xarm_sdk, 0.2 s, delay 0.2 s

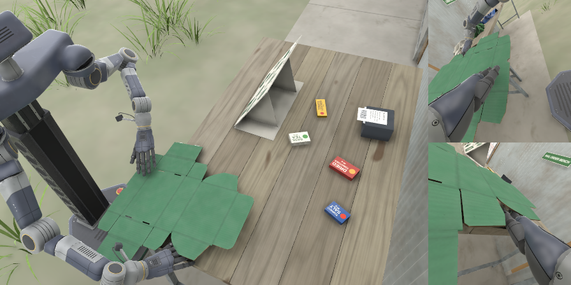R 648 -177 785, 18 25 -95, 54 78 31, 29, tips 56 104 75, 27 143 97, 4 153 102, -17 145 98, -40 121 88. L 304 159 812, 3 -6 -100, -47 88 -7, 30, tips 55 -104 74, 27 -145 95, 4 -153 102, -17 -145 98, -40 -121 87. Base. Camera 1052 -436 1922, -35 54 -76, 89 45 -9
right.set_servo_cartesian([647.8, -176.9, 784.7, 162.1, 0.1, 145.3])
right.set_gripper_position(261)
right.move_thumb(55.6, 103.8, 74.5)
right.move_index(26.6, 143.1, 97.1)
right.move_middle(4.5, 153.5, 101.8)
right.move_ring(-17.5, 144.8, 97.9)
right.move_little(-39.6, 120.9, 87.9)
left.set_servo_cartesian([304.4, 159.2, 812.0, -175.9, 0.0, -152.0])
left.set_gripper_position(265)
left.move_thumb(55.3, -104.1, 74.0)
left.move_index(26.7, -145.2, 95.1)
left.move_middle(4.5, -153.0, 102.3)
left.move_ring(-17.3, -144.6, 97.5)
left.move_little(-39.7, -121.4, 87.4)
base.move(0.0, 0.0, 0.0)

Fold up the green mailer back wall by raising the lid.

right.set_servo_cartesian([647.8, -177.6, 784.8, 162.0, 0.1, 145.3])
right.move_thumb(56.5, 103.4, 74.8)
right.move_index(26.9, 142.6, 97.6)
right.move_middle(4.4, 153.6, 101.7)
right.move_ring(-17.6, 144.3, 97.5)
right.move_little(-39.9, 122.5, 86.0)
left.set_servo_cartesian([377.6, 131.9, 828.0, -175.9, -0.1, -150.6])
left.set_gripper_position(267)
left.move_thumb(55.2, -104.0, 74.5)
left.move_index(26.8, -145.0, 95.6)
left.move_middle(4.4, -152.8, 102.5)
left.move_ring(-17.6, -144.3, 98.1)
left.move_little(-39.9, -122.5, 85.9)
base.move(0.1, 0.1, 0.0)
